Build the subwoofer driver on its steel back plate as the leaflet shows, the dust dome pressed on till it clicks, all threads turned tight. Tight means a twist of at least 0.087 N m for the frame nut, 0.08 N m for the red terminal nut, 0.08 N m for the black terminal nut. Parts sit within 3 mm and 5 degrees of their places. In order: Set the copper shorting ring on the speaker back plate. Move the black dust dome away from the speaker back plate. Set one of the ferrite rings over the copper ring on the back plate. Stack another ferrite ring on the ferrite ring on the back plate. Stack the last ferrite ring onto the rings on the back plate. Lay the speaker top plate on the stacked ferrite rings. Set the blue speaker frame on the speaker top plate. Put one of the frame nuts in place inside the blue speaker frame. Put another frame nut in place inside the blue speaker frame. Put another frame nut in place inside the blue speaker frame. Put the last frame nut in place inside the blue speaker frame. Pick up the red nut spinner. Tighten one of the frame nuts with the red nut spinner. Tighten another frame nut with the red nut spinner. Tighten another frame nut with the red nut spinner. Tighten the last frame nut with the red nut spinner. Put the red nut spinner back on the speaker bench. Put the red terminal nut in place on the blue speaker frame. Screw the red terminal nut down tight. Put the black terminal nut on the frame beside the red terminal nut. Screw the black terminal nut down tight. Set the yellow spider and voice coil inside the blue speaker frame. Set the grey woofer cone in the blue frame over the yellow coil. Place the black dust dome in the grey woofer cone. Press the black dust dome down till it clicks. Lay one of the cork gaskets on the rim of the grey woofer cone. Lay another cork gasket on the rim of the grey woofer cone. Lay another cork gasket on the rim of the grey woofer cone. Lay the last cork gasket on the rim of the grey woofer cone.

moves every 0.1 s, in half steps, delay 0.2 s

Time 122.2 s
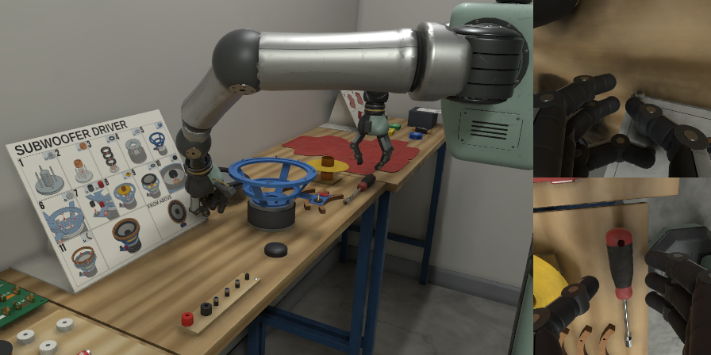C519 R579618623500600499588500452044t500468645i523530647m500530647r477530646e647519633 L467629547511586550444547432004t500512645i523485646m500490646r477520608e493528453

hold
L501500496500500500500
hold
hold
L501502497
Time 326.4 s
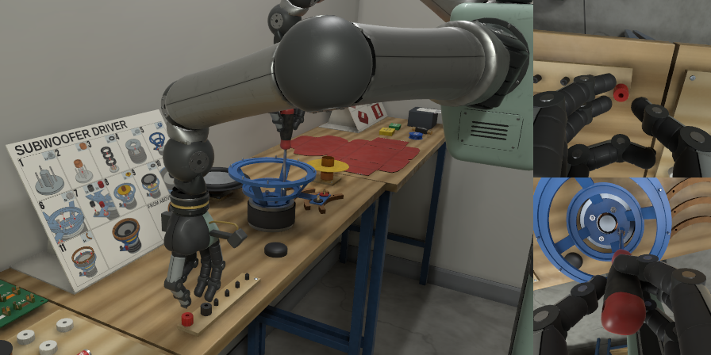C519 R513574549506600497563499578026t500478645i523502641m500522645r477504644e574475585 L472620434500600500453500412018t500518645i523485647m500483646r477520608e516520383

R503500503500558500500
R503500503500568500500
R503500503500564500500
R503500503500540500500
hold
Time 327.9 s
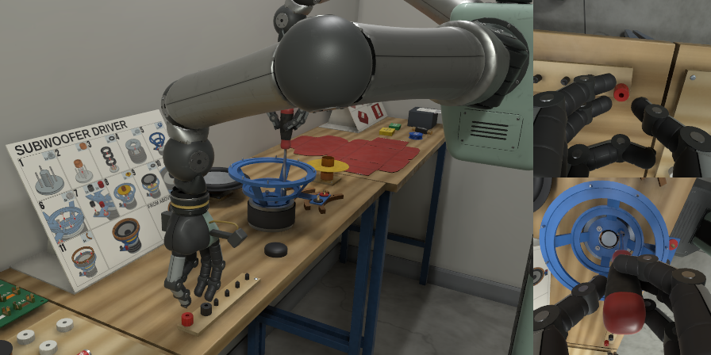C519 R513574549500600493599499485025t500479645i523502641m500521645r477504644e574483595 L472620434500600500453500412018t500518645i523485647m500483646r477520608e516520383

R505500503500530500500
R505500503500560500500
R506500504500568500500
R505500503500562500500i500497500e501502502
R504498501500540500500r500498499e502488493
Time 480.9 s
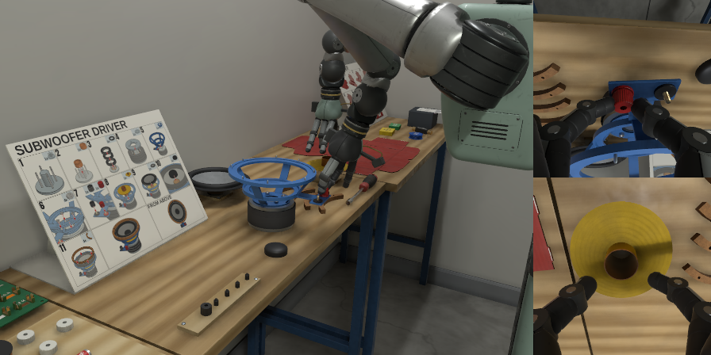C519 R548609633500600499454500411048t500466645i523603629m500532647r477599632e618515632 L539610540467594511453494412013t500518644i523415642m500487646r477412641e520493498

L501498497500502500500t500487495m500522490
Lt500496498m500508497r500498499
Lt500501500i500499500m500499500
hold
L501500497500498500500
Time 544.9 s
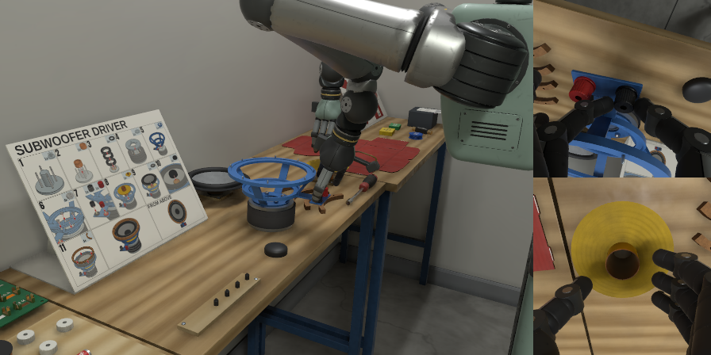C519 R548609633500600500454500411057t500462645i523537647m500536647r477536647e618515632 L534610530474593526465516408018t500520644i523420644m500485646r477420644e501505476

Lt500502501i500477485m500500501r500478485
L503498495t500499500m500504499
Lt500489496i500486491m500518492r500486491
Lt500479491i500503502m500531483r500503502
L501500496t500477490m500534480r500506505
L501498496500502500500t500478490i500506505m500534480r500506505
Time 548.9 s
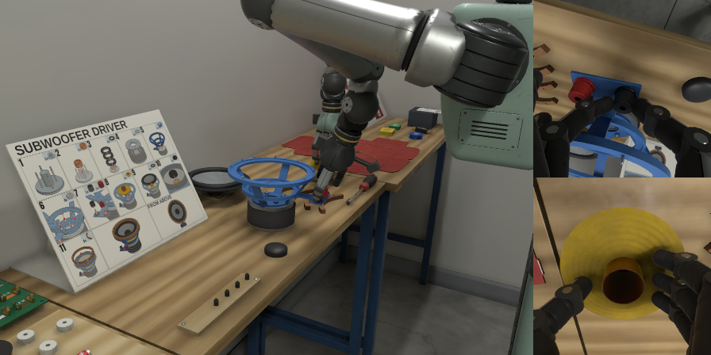C519 R549619632500600499453499412057t500462645i523537647m500536647r477536647e618519633 L534610530474593526465516408015t500518643i523421645m500485646r477422645e502504477

R501498497502500499500 Lt500496498
hold
Lt500495498m500506497
hold
Lm500507497
R501496496
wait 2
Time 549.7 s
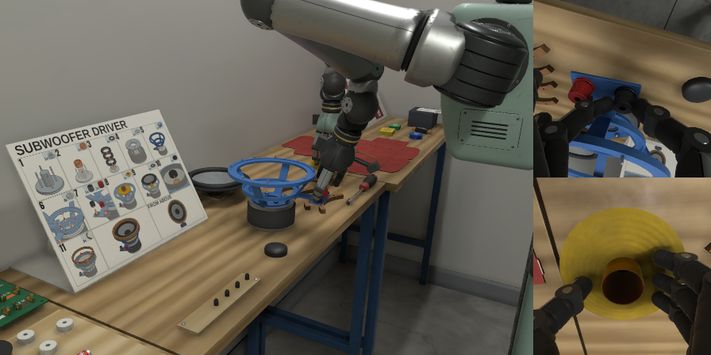C519 R549619632500600500453500412057t500462645i523537647m500536647r477536647e618519632 L534610530474593526465516408015t500518643i523421645m500485645r477422645e502504477

hold
Rt500504500i500496500m500496500r500496500 Lm500508498
Rt500507500i500493500m500493500r500493500
Rt500510500i500490500m500490500r500490500
Rt500512500i500489500m500488500r500489500 Lm500508497
Rt500502500i500499500m500499500r500499500
Rt500506498i500497499m500497499r500497499
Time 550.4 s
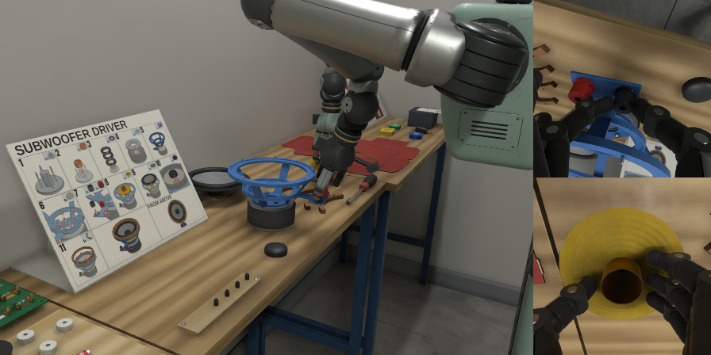C519 R549619632500600500453500412039t500470645i523527647m500527647r477527647e617519632 L534610530474593526465516408015t500518643i523421645m500485646r477422645e502504477

Rt500508497i500497499m500495498r500497499
Rt500509498 Lt500494499m500508497
Rt500508498i500496499m500493498r500496499 Lt500494498
hold
Ri500498500m500491499r500498500 Lm500509496
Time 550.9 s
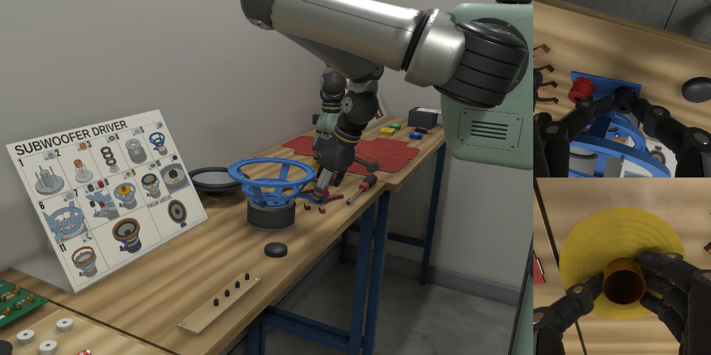C519 R549619632500600500453500412036t500475644i523523646m500528647r477523646e617519632 L534610530474593526465516408015t500518643i523421645m500485646r477422645e502504477

hold
Ri500499500m500490498r500499500
R501484497 L506488494
R501462497 L517468488e508468499
R496438487e501470497 L521452487t500493497e519440500
R490422470e489452491 L516446490t500499500i500494497m500499501r500494497e521432493
R478420448500498500500e473438484 L499446485497502499500t500505502i500486492m500491503r500486492e507448466
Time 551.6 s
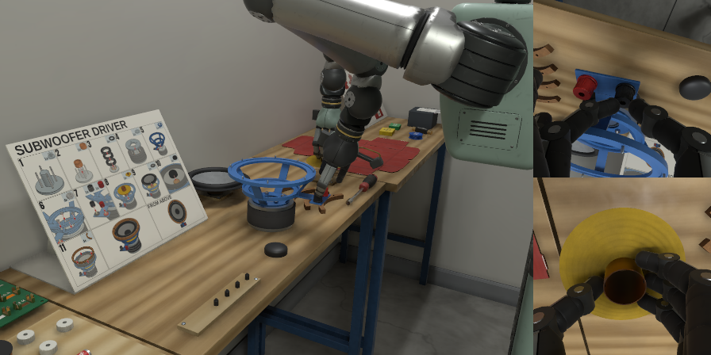C519 R548611631500600500454500411036t500475644i523521646m500528647r477521645e619515632 L536604529474593526465516408003t500513641i523421645m500493642r477422645e504497477

R462424426e457438479 L478442472495508497500t500506504i500482489m500490504r500481489e495456428
R452432408500498500500e444440470 L452444453491514497500t500506503m500492503r500484490
R450440401501498497500e438446466 L433456432485520494500i500489492r500489491
R452448400501496497500e435458463 L424470420483526493500i500493494r500494495
R451456398500496500500e434452455 L423480416481530494500r500496496
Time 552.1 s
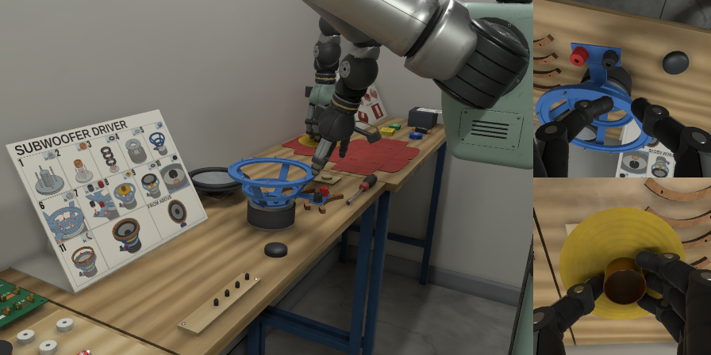C519 R538592611500600501455501411036t500475644i523521646m500528647r477521645e607499626 L528589519478595522455511411018t500519644i523402634m500483647r477401633e502486454

R451460398500496500500e432452447 L424488418478532492500m500499500
R452464396500496500500e426466445 L419492417478534491500t500501500i500497497
R450470396e428476442 L419494417482534489500r500496496
R448476395498496501500e430468429 L420496419484534489500r500496496
R446480391500496500500e430474422 L420498419484532491500
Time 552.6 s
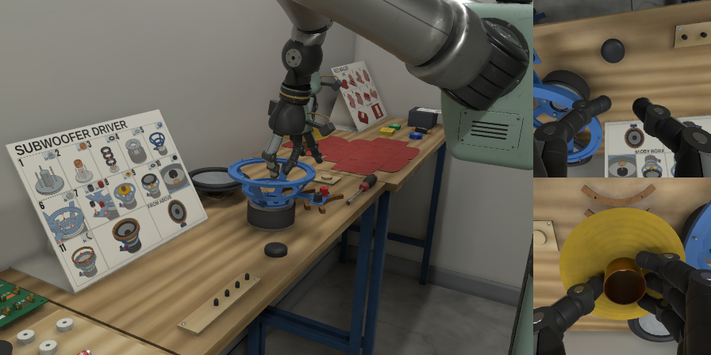C519 R525582583501600501458502409036t500475644i523521646m500528647r477521645e589488612 L505586496491599510431501428020t500520645i523400632m500482647r477401632e502490420

R450486395500496500500e430490424 L425500422487526492500
R450498395 L435502433489522493500
R450512396500498500500 L454502450492514496500
R460534414500498500500 L473500471496508499500i500496496
R475554445 L490498489r500496496
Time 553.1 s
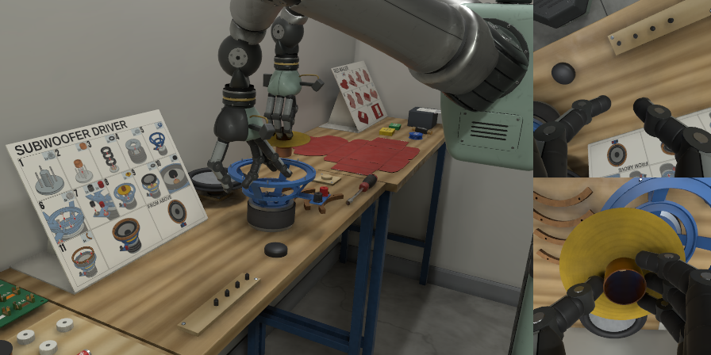C519 R510581553502600502461502408036t500475644i523521646m500528647r477521645e569486590 L485587477500600501416501445021t500520645i523400632m500482647r477401633e505494408

R489566472498498501500
R500568494
R504568501
R503558503501500502500 Lr500496496
R503540501
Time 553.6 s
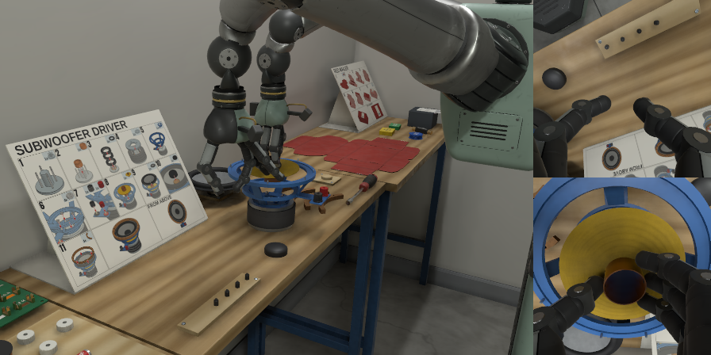C519 R506599545502600501462502407036t500475644i523521646m500528647r477521645e561497585 L484587475500600500415500447021t500520645i523400631m500482647r477402633e506495408

hold
R504502501 L504498501
Lr500496496
hold
hold
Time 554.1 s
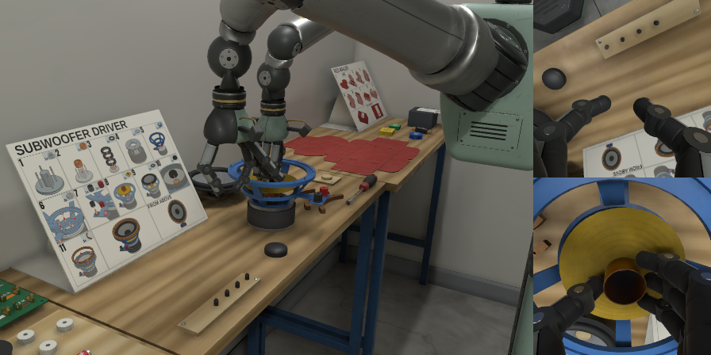C519 R506604545502600501462502407036t500475644i523521646m500528647r477521645e559501585 L484587475500600500415500447021t500520645i523400631m500482647r477402633e506495408

hold
R504498505 L503498503r500496496
hold
Lr500494494
hold
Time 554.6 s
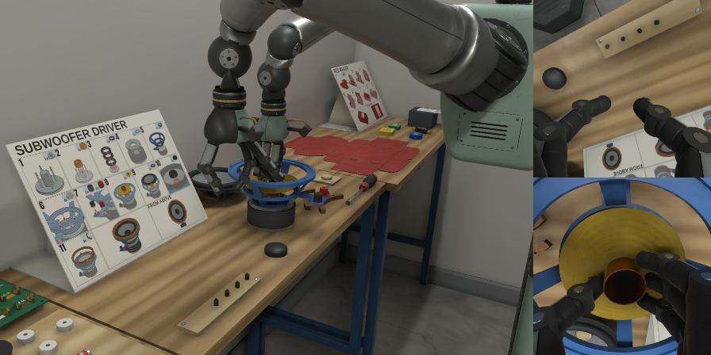C519 R506604545502600501462502407036t500475644i523521646m500528647r477521645e560501586 L484587475500600500415500447021t500520645i523400631m500482647r477402633e505495408

Rt500506499i500499500m500489497r500499500
R503498501 L503498501r500496496
R504498505494500502500
R503500509487502506500
R503500508489502506500
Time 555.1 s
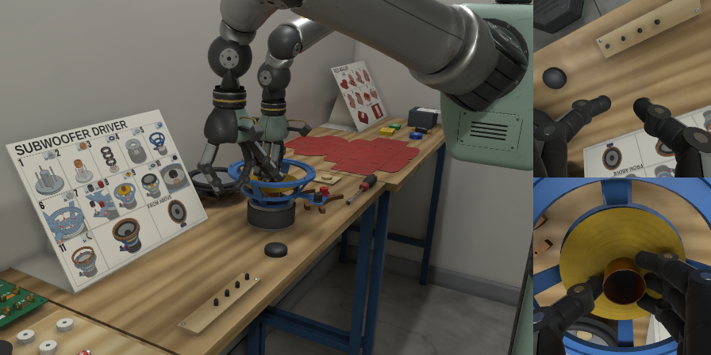C519 R506604546501600500462500407036t500474645i523520645m500528647r477520645e560501587 L484587475500600500415500447021t500520645i523400631m500482647r477401633e505495408

R504498505
Lr500496496
hold
hold
hold
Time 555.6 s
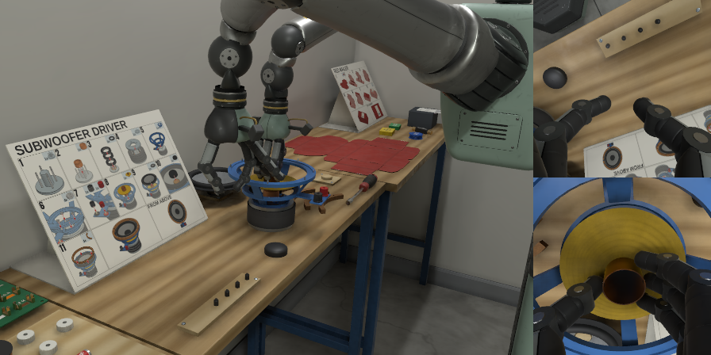C519 R506604547499600495462495408036t500474645i523520645m500527647r477520645e562502591 L484587476500600500415500447021t500520645i523400631m500482647r477402633e505495408

R504504501 Lr500496496
R504508501
R502508499502502499500
R502506499
R502504499502500499500 Lr500494494
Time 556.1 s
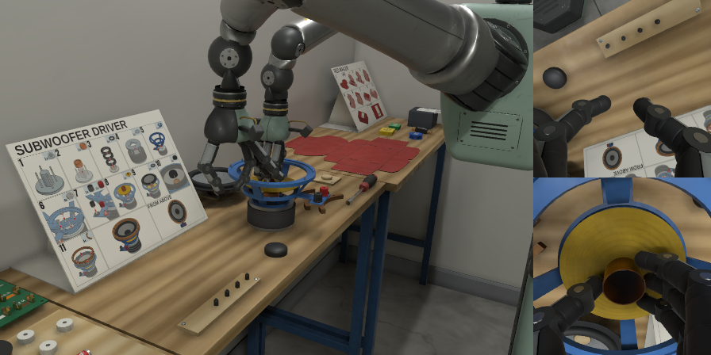C519 R506606546499600496461495408036t500474645i523520645m500527647r477520645e562503591 L484587476500600500415500447021t500520645i523400631m500482647r477402633e505495408

hold
Lr500496496
Lr500496496
hold
Lr500496496
R504500501
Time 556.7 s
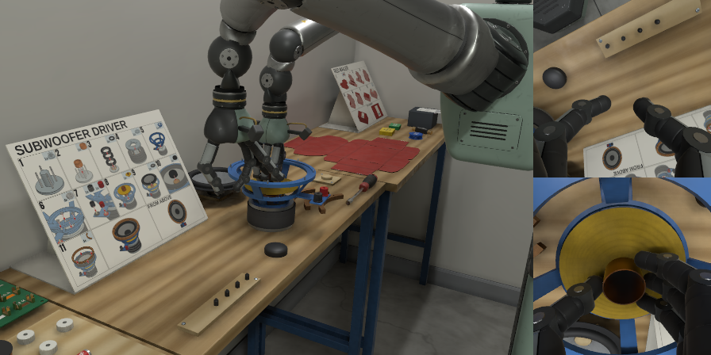C519 R506607546499600496461496408036t500474645i523520645m500527647r477520645e561503590 L484587476500600500415500447021t500520645i523400631m500482647r477402633e505495408

R504508501
R503516501
R503512501 Lr500496496
hold
hold
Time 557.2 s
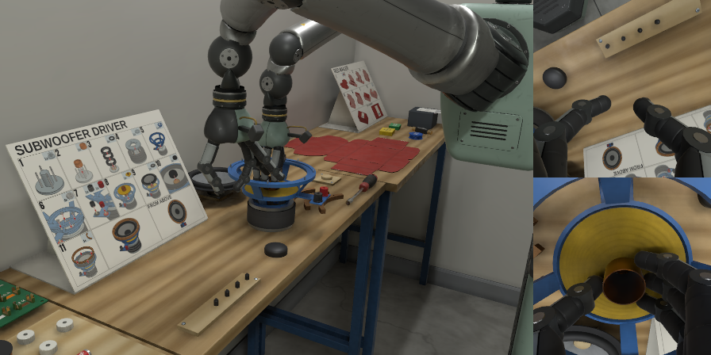C519 R506609546499600496461496408036t500474645i523520645m500527647r477520645e561505590 L484587476500600500415500447021t500520645i523400631m500482647r477402633e505495408

Rt500505499m500492498
Rt500502500m500497500 Lr500494494
Rt500499500m500501500
Ri500501500r500501500 Lr500496496
Rt500499500i500502500m500501500r500502500 Lr500496496
Rt500499500
R503500501t500497500i500504500m500503500r500504500 Lr500496496
Rt500492500i500509501m500507500r500509501
Rt500491500i500512501m500508500r500512501
Rt500493500m500505500
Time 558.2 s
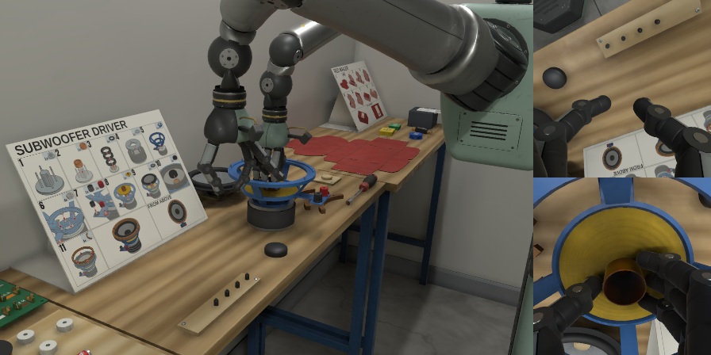C519 R506609546499600496461496408042t500471645i523523646m500531647r477523645e561505590 L484587476500600500415500447021t500520645i523400631m500482647r477402633e505495408

Rm500501499r500506500 Lr500496496
Ri500503500m500499500r500503500
hold
Rm500499500
Lr500494494
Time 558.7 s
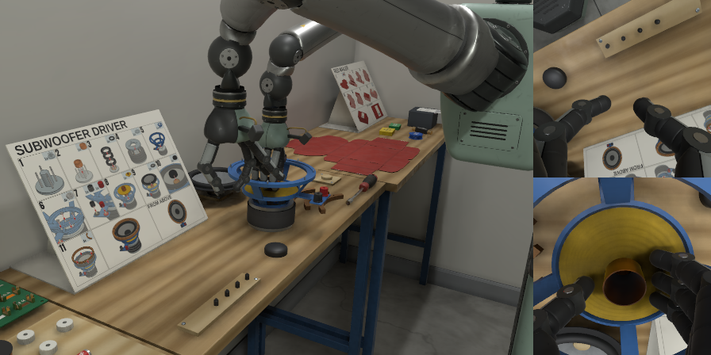C519 R506609546499600496461496408054t500464645i523535646m500535647r477534646e561505590 L484587476500600500415500447021t500520645i523400631m500482647r477401633e505495408

hold
Lr500496496
R503494501t500502500i500498500m500498500r500499500 Lr500496496
R502476499t500505500i500495500m500495500r500495500
R503454501 Lr500496496
R503444503500496500500t500505500i500495500m500495500r500495500
R499444511500488500500t500502500i500499500m500499500r500499500
R484446535500468500500t500506499i500497500m500497500r500498500e510460492
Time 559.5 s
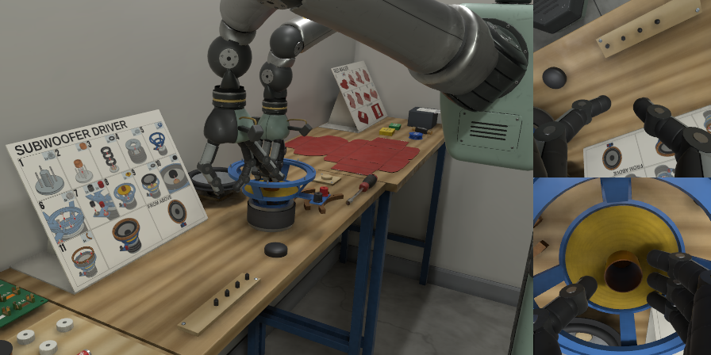C519 R506601547499600496462496408045t500468645i523530647m500531647r477530646e562500590 L484587476500600500415500447021t500520645i523400631m500482647r477402633e505495408

R471452563500446500500t500501500i500500501m500499500r500501500e511458488 Lr500496496
R463462578501426502500t500503500i500498500m500498500r500498500
R461472585501412502500t500499500i500499500r500499500
R460486583500406500500
R462500580500406500500t500499500 Lr500494494
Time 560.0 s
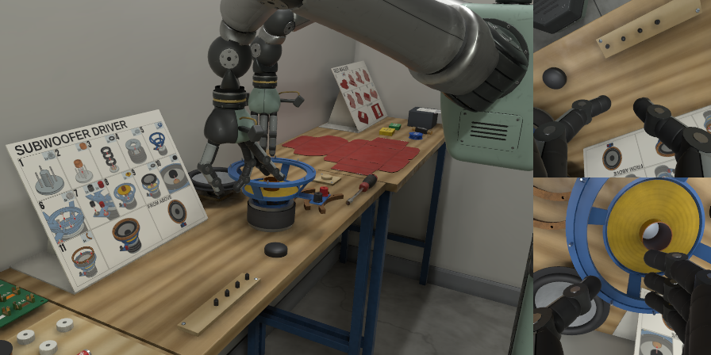C519 R497590563501600497517497402040t500471645i523528647m500528647r477529646e565490588 L484587476500600500415500447021t500520645i523400631m500482647r477402633e505495408

R464518575501408502500
R465536573501408502500e470544481
R475562557500416500500e465574489 Lr500496496
R484582539500426500500e468584494
R494578521501452502500e478570497
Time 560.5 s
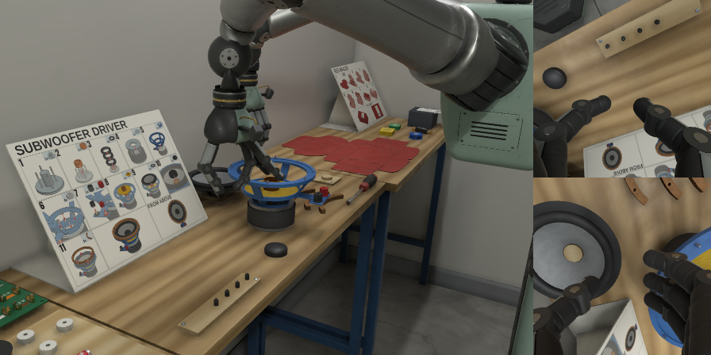C519 R487598583503600498586496449040t500470645i523528647m500528647r477528646e559499583 L484587475500600500415500447021t500520645i523400631m500482647r477401632e505495408

R502556506501478502500e488554502
R506530500e492538501
Re496520499 Lr500496496
hold
R502498499500500500500
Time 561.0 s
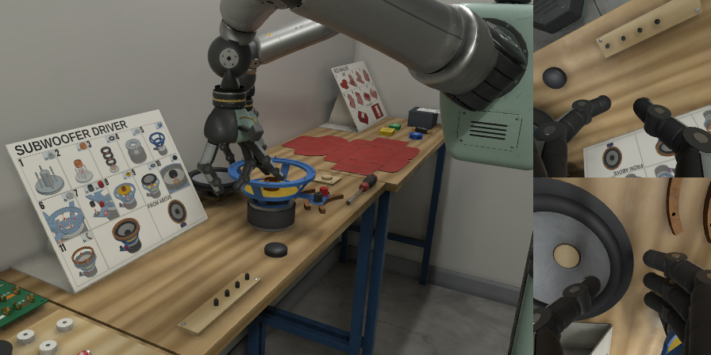C519 R486611585503600499595497470040t500470645i523528647m500528647r477528646e556510584 L484587476500600500415500447021t500520645i523400631m500482647r477402633e505494408

R502498499
Lr500496496
hold
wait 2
R506498500 Lr500496496
Lr500494494
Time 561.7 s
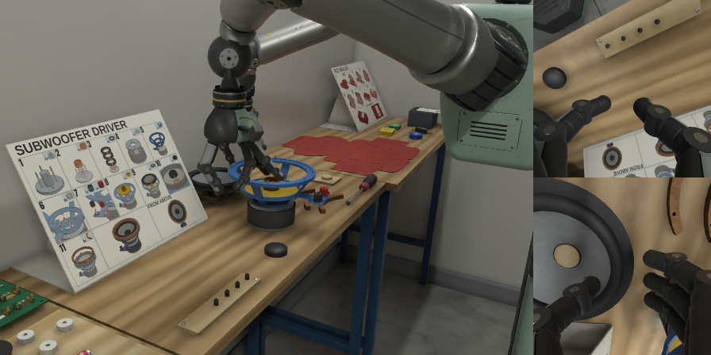C519 R485611585503600499595496470040t500470645i523528647m500528647r477528646e556510583 L484587476500600500415500447021t500520645i523400631m500482647r477402633e505495408

hold
hold
R504516501 Lr500496496
R504534499e491546497
R504542499e490556495
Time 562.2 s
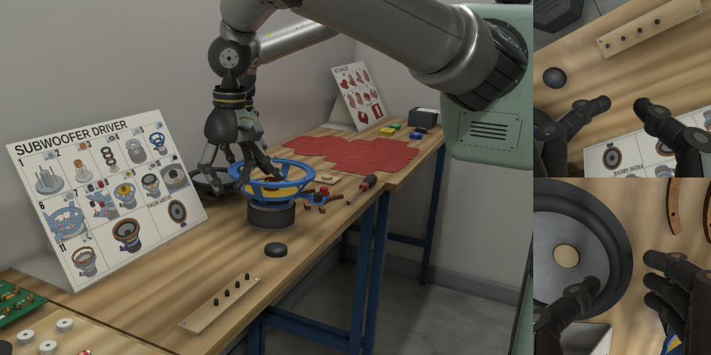C519 R486612585503600499595497470040t500470645i523528647m500528647r477528646e556511583 L484587476500600500415500447021t500520645i523400631m500482647r477401632e505495408

R504540501500502500500e492546490
R504532501e491538492
R504520501e495528491 Lr500496496
R506510500e497522492
R506504500e497518492
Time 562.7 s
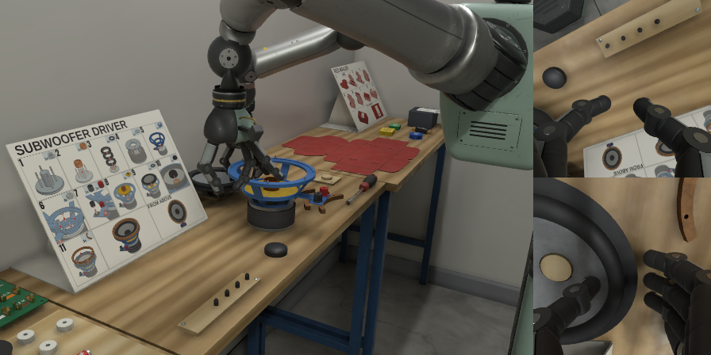C519 R485622585503600499595496469040t500470645i523528647m500528647r477528646e555521583 L484587476500600500415500447021t500520645i523400631m500482647r477402633e505494408

Re497512492
Lr500496496
hold
hold
R504496499
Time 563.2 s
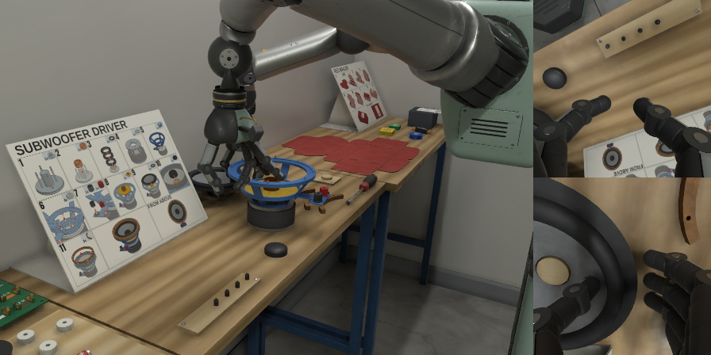C519 R486623585503600499595497469040t500470645i523528647m500528647r477528646e555523583 L484587476500600500415500447021t500520645i523400631m500482647r477402633e505494408

R504494499 Lr500496496
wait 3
Rt500503500i500496500m500496500r500497500 Lr500496496
Rt500507500i500493500m500493500r500493500
Rt500510500i500490500m500490500r500490500
Rt500511500i500489500m500489500r500489500
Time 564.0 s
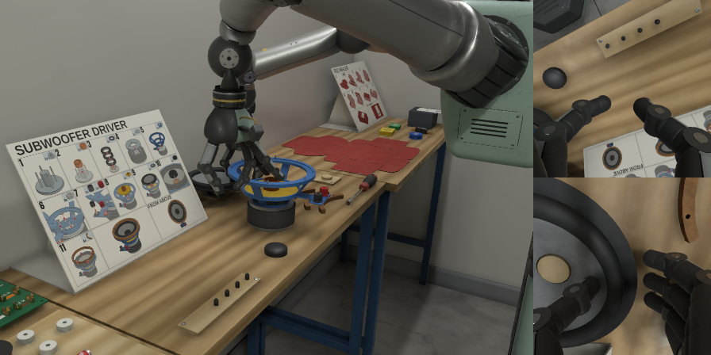C519 R486622585503600499595497469037t500471645i523526647m500526647r477527646e555523583 L484587476500600500415500447021t500520645i523400631m500482647r477402634e505494408

Rt500510500i500494500m500495500r500490500 Lr500496496
Rt500499500i500494500m500500499r500495500
Rt500501500i500499500m500498500r500500499
Rt500508497i500495498m500494498r500496498
Rt500517493i500492496m500490497r500493497 Lr500496497
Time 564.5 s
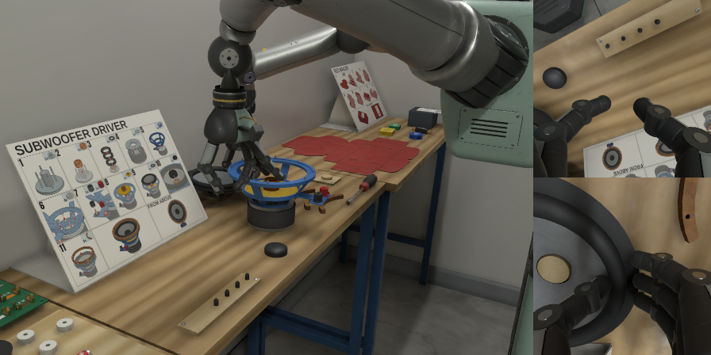C519 R486622585503600499595497469022t500479645i523516647m500518646r477516647e555523583 L484587476500600500415500447021t500520645i523400631m500482647r477403634e505494408

Rt500522490i500489495m500488495r500490496
R504498501t500520491r500492497
Ri500487495m500485495 Lr500496496
Rt500517493i500485495
Rm500484494r500498500 Lr500496497
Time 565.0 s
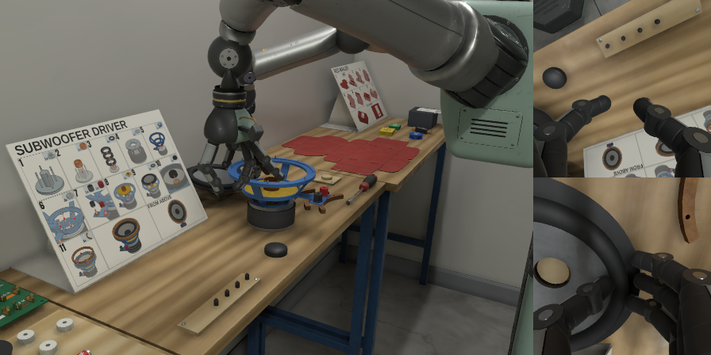C519 R486622585503600499595496469018t500484644i523517647m500519647r477508643e554523583 L484587476500600500415500447021t500520645i523400631m500482647r477400632e505494408

Ri500485494m500483494 Lr500497498
Lr500496496
Lr500499499
R504496501 Lr500498498
R504490501
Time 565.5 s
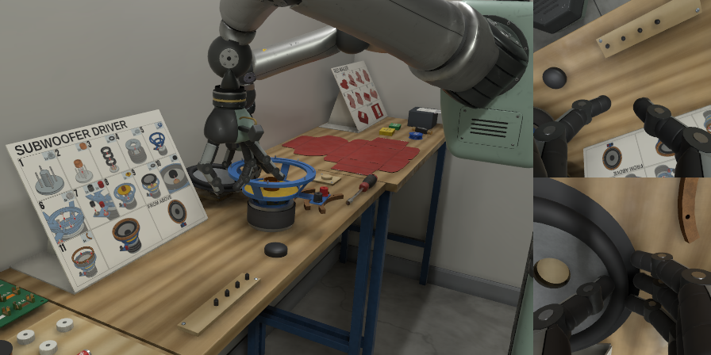C519 R486622585503600499595496469017t500484644i523517647m500518647r477508644e554523583 L484587476500600500415500447021t500520645i523400631m500482647r477399631e505494408

R504476501
R504456501
R504438501
R504424501
R508416497500496500500
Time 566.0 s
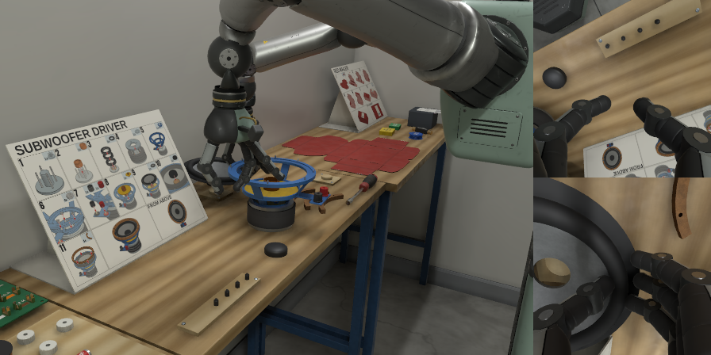C519 R486614585503600499595497469017t500484644i523517647m500518647r477508644e556517585 L484587476500600500415500447021t500520645i523400631m500482647r477399631e505494408

R514408491500490500500
R529412480499480498500
R550424462501468496500t500516494m500483493r500497499
R569440447501458496500e535424516
R581454439501450496500e539426514
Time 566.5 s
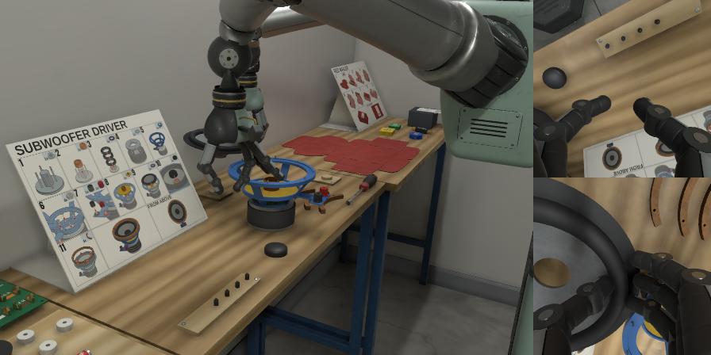C519 R491591580505600500599495484017t500483644i523517647m500518647r477508644e561500588 L484587476500600500415500447021t500520645i523400631m500482647r477399631e505494408

R586466435500448494500
R585478433500450494500
R583490434500454494500
R582500436498458494500
R567512448498468494500
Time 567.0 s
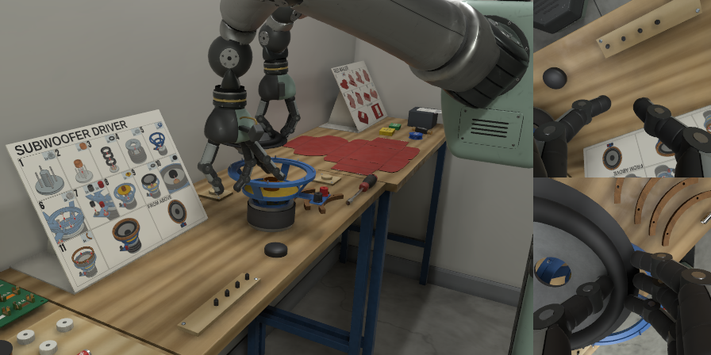C519 R513583563509600505595490530018t500483644i523517647m500518647r477507644e570485592 L484587475500600500415500447021t500520645i523400631m500482647r477399631e505494408

R545526466499482496500
R524538483499492498500
R509540495
R503530501
R503514501498500501500
